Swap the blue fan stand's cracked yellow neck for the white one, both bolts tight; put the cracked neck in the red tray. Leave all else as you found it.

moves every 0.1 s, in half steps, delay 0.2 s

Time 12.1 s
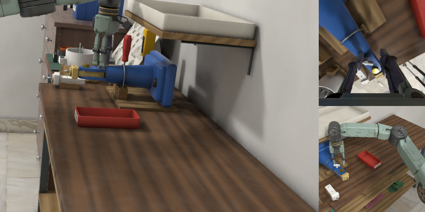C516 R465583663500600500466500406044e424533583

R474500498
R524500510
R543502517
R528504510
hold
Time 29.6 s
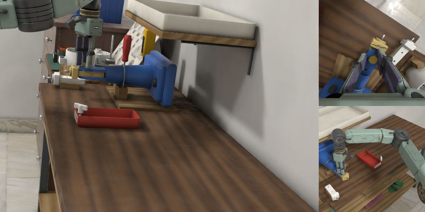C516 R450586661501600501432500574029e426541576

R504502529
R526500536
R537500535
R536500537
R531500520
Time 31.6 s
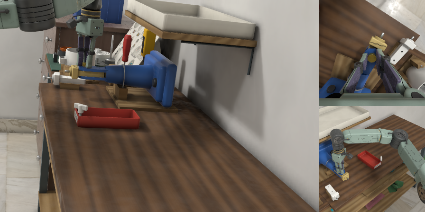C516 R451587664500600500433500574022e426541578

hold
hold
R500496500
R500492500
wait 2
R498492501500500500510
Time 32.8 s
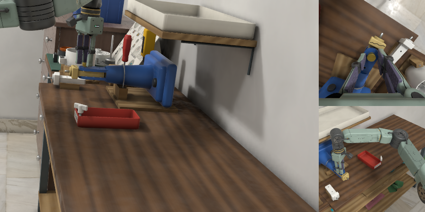C516 R451585664500600500433500574031e426540579

R500502500500602500500
R500502500500610500500
R500502500500612500500
R500502500500612500500
R500500500500612500500
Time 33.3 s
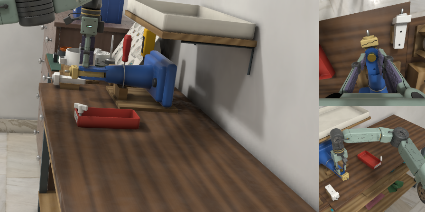C516 R451586664500600500501500600031e425537578

R500500500500612500500
R500502500500614500500
R500502500500612500500
R499502498500612500500
R500500500500612500500
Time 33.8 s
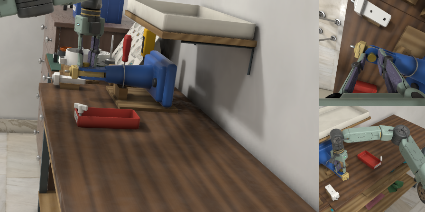C516 R451586664500600500587500550031e424533578

R500502500500588500500
R501500502502542499500
R500500500500512500500
hold
R500500500500500500469
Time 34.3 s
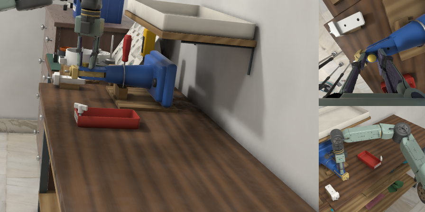C516 R451587664500600500598500481031e422528578

hold
hold
hold
R500500500
hold
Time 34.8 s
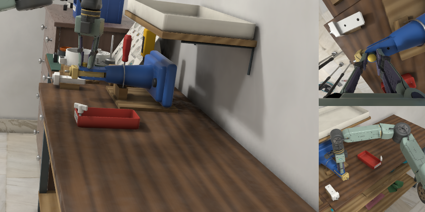C516 R451587664500600500598500481022e422528578

hold
hold
R500500500500474500500
R500500500500430500500
R500500500500398500500
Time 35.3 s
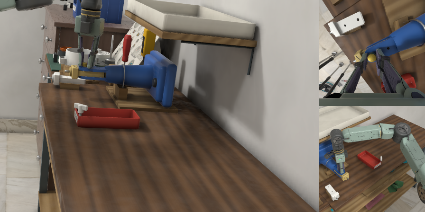C516 R451587664500600500598500482021e422528578

R500500500500390500500
R498500501500388500500
R500500500500388500500
R500500500500386500500
R498500501500386500500
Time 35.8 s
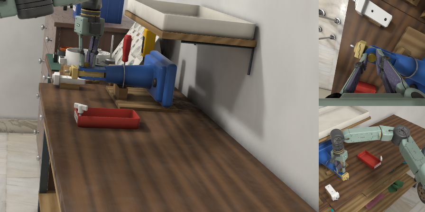C516 R451587664500600500573500568021e424533578

R498500501500388500500
R498500501498386501500
R498500501498386501500
R497500499500388500500
R497498499501412502500
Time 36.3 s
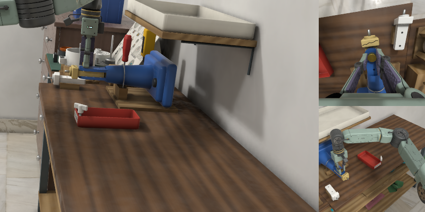C516 R452587664500600500476500597021e425538578

R497494499500456500500
R497492499
hold
hold
R500498500499502503500
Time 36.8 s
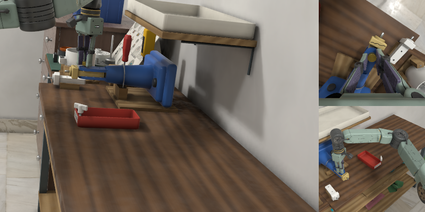C516 R451586664501600500432500573021e426540578

hold
hold
R499492498
R499480498
R498464501
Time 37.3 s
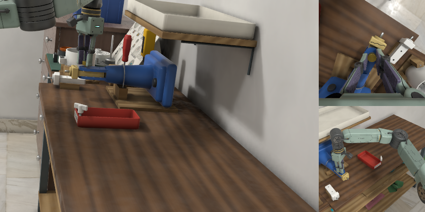C516 R452585664500600500433500574021e426540579

R498452501
R499444498500502500500
R500440491500512500500
R503454464498548496500
R505472438498582496500
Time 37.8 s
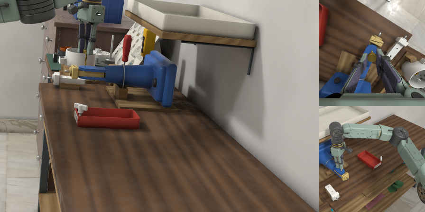C516 R451574664500600500434500575021e425536580

R506492422500602496500
R504506423500604496500
R503518421500608496500
R504522423502608495500
R503522421502606492500
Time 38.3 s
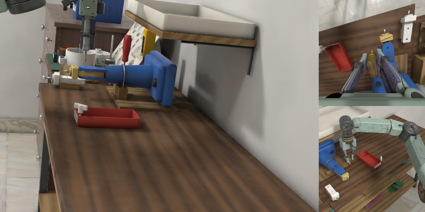C516 R452570646504600498507502600021e420529567

R504522423502606492500
R504522423505606493500
R502522424505604493500e470506439
R502522424507604492500e472520440
R505524425507604492500e467510443
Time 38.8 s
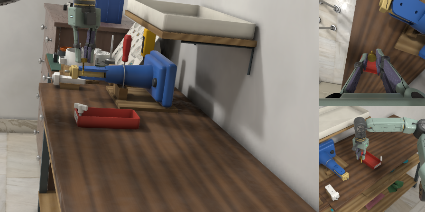C516 R453576625508600496587495549021e411524548

R505528425507604492500
R501532431507594492500e467510452
R501544452505568493500e483536459
R502552474503536496500e498544476
R501546490e504530491
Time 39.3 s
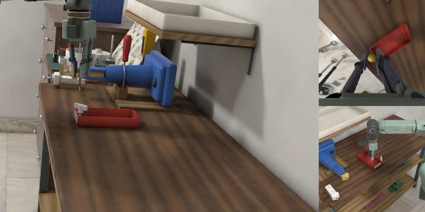C516 R454584606511599494591487461021e402527533

R499528498500504500500
R498514501
hold
hold
hold
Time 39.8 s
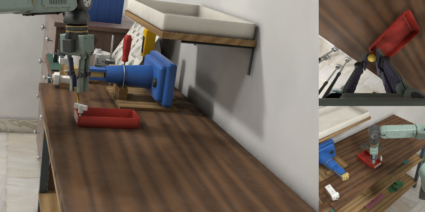C516 R454593604511599493586487451021e402534530

R500504500
R500510500
R502520499500498500500
R502526499
R502530499
R500530500
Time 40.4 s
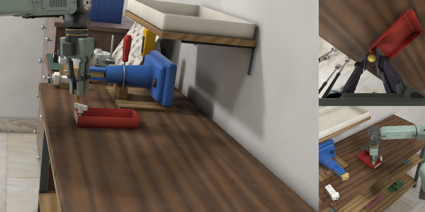C516 R455596604511599493587487452021e403536529

R496524502
R495514503
R495508503
R496506502
hold
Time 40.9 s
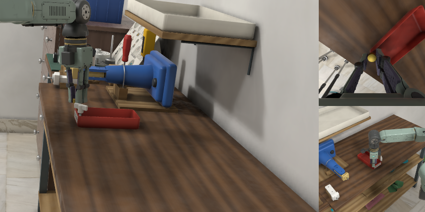C516 R454602604512599493587487452021e403538529

R498502501500500500518
hold
hold
hold
hold
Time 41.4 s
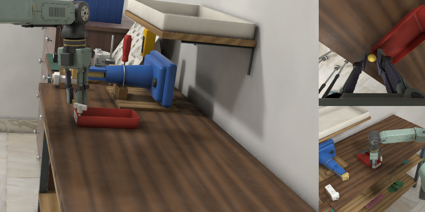C516 R453602605512599493587487452031e404539529

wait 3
R500490500
R498476501500500500523
R496454502
R494436506500502500500
R492424523502508499500
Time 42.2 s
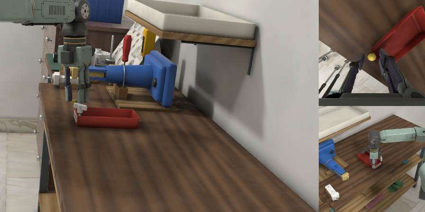C516 R453600605512599494587487452040e403537529

R490424544504518498500
R484438572507528496500
R479458588511534494500
R479466596511538494500e535488556
R477468596512540496500e542504561
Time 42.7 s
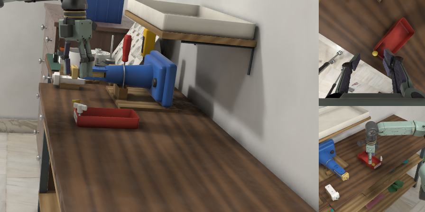C516 R451582614513599495580487441062e404527535

R478472598514540497500e535494565
R477478596513538495500e529488566
R475492597513538495500e536510571
R474508600514540497500e537518573
R479530588512536498500e528514564
